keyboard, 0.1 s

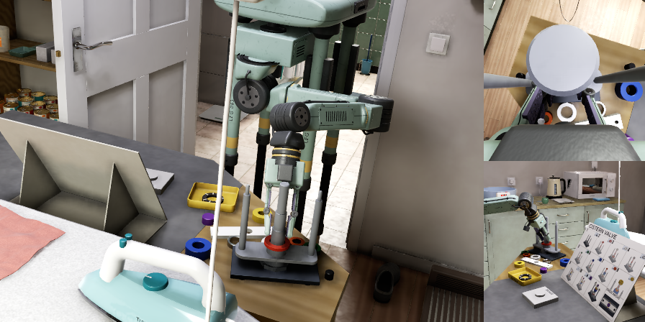R 134 658 1056, -4 85 -52, -100 0 8, 34. Camera 760, 3 43 90, 100 -8 0

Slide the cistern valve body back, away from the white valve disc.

> x12
